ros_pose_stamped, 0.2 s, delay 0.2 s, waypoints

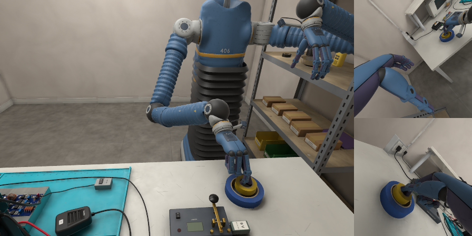R 911 -159 40, 43 6 -90, 89 11 44, 0, tips 47 55 139, 23 52 142, 6 31 67, -8 28 62. L 613 160 294, 0 0 -100, -100 0 0, 116, tips 15 27 139, 23 -111 142, 6 -111 142, -10 -112 137. Camera 1331 -383 502, -87 7 -49, 7 100 2
right_pose: {position: {x: 0.9114, y: -0.1586, z: 0.0397}, orientation: {x: 0.645, y: 0.731, z: 0.169, w: 0.148}}
right_gripper: {position: 0.0000}
right_thumb: {thumb_x: 0.0474, thumb_y: 0.0546, thumb_z: 0.1392}
right_index: {index_x: 0.0235, index_y: 0.0524, index_z: 0.1421}
right_middle: {middle_x: 0.0056, middle_y: 0.0308, middle_z: 0.0675}
right_ring: {ring_x: -0.0085, ring_y: 0.0285, ring_z: 0.0616}
left_pose: {position: {x: 0.6131, y: 0.1598, z: 0.2939}, orientation: {x: 0.707, y: -0.707, z: -0.001, w: 0.001}}
left_gripper: {position: 0.1162}
left_thumb: {thumb_x: 0.0152, thumb_y: 0.0268, thumb_z: 0.1388}
left_index: {index_x: 0.0230, index_y: -0.1109, index_z: 0.1422}
left_middle: {middle_x: 0.0060, middle_y: -0.1109, middle_z: 0.1421}
left_ring: {ring_x: -0.0105, ring_y: -0.1116, ring_z: 0.1374}

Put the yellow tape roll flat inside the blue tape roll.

right_pose: {position: {x: 0.9114, y: -0.1588, z: 0.0217}, orientation: {x: 0.646, y: 0.729, z: 0.168, w: 0.149}}
right_thumb: {thumb_x: 0.0540, thumb_y: 0.0520, thumb_z: 0.1381}
right_index: {index_x: 0.0227, index_y: 0.0537, index_z: 0.1419}
right_middle: {middle_x: 0.0056, middle_y: 0.0305, middle_z: 0.0677}
right_ring: {ring_x: -0.0084, ring_y: 0.0280, ring_z: 0.0612}
left_pose: {position: {x: 0.6133, y: 0.1591, z: 0.2946}, orientation: {x: 0.707, y: -0.707, z: 0.000, w: 0.000}}
